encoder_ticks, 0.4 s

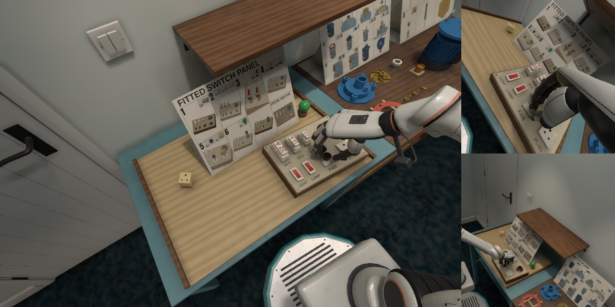R joints 36 -12 131 29 62 -109, 449 -115 90, 2 1 -100, 87 50 3, 24, tips 21 42 176, 33 88 178, 8 88 177, -15 61 79, -31 59 72. Torso joints 370. Base. Camera 261 285 701, 49 -17 -85, -46 -89 -9
2460,1915,3538,2377,2751,810,24,21,42,176,33,88,178,8,88,177,-15,61,79,-31,59,72,370,0,0,2048

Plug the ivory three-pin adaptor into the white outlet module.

2402,1845,3563,2352,2747,899,43,21,33,176,34,100,178,9,100,178,-14,58,89,-31,56,81,370,0,0,2048
